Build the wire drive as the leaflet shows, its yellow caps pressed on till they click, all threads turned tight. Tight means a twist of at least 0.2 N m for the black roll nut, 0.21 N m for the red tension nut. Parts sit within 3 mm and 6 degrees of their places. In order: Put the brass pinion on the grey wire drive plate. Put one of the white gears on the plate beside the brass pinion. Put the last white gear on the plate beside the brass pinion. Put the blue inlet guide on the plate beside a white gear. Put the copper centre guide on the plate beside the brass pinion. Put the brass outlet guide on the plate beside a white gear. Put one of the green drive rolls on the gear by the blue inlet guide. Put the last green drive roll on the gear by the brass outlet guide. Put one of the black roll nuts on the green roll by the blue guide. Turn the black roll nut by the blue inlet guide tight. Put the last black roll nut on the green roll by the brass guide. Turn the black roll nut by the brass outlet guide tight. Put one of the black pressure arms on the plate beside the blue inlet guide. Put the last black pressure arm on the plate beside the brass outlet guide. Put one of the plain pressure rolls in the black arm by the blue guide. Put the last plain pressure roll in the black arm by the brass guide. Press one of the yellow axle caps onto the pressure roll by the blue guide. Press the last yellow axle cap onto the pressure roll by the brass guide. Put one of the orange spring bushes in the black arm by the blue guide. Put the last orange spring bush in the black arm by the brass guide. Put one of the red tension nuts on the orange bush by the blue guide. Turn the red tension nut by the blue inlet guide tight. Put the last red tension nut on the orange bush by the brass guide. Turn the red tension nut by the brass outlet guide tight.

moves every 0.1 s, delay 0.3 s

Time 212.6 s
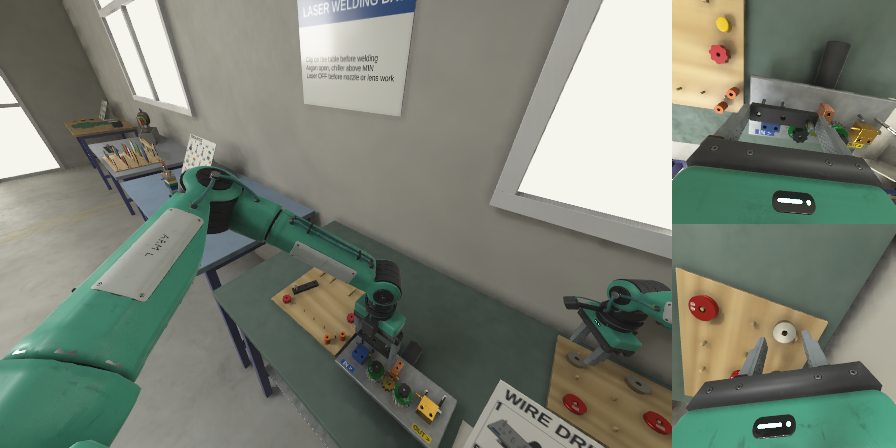C534 R662659336499600500523500597051e652562252 L524649338499600500573500432094e442550347

L498505499
L498506499
L498509499
L498511499
L499499499499500499500
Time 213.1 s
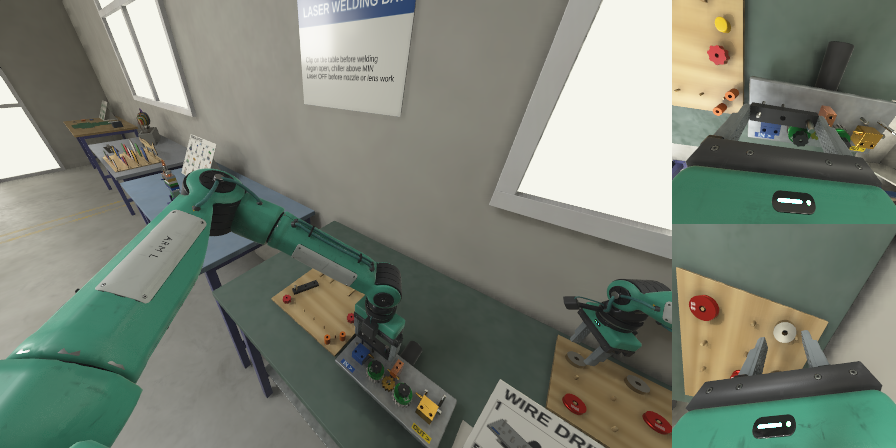C533 R662659336499600500523500597051e652562252 L524651339499600501573501432094e442552348

hold
hold
hold
L499498499
hold
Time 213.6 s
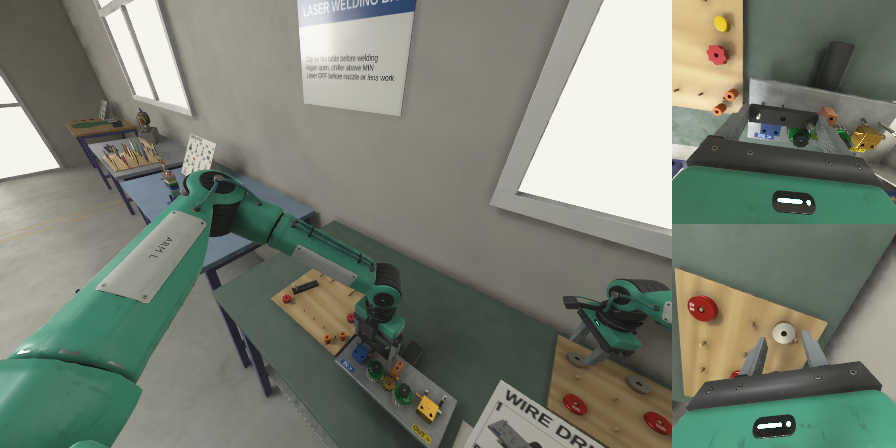C534 R662659336499600500523500597051e652562252 L524651338499600500574501432094e442552347

L498499499
L498499499499500499500
L498500499
L498502499500500500500
L499504499
L499505499
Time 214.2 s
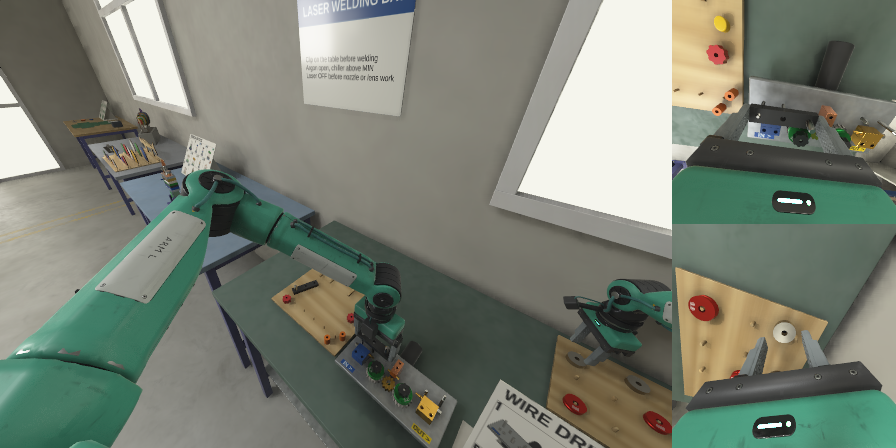C534 R662659336499600500523500597051e652562252 L524651338500600500573500432094e442552347

L499507499
L499509499
L499500500500500500500
L499499500499500499500
hold
